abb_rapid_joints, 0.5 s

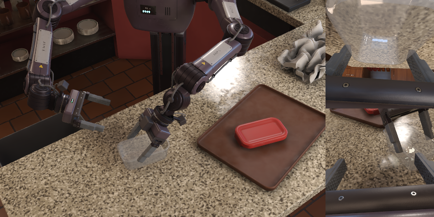R joints 93 29 -126 50 36 72 -75, 647 -80 122, -11 93 -34, 99 12 0, 110. L joints 83 22 -75 54 -59 7 62, 722 44 70, 36 -56 -75, 84 54 -1, 89. Torso joints 725. Camera 1506 298 1023, -71 -15 -69, -18 98 -2
T_ROB_R: MoveAbsJ [92.6,29.2,-126.4,49.9,35.8,72.2,-74.5], vmax, fine, tool0;
T_ROB_R: g_MoveTo 109.8;
T_ROB_L: MoveAbsJ [82.6,22.2,-74.8,53.5,-58.8,7.1,61.9], vmax, fine, tool0;
T_ROB_L: g_MoveTo 89.4;
Set_torso [724.9];

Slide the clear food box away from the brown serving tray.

T_ROB_L: MoveAbsJ [82.9,15.9,-74.9,43.7,-54.3,0.7,67.5], vmax, fine, tool0;
T_ROB_L: g_MoveTo 79.6;
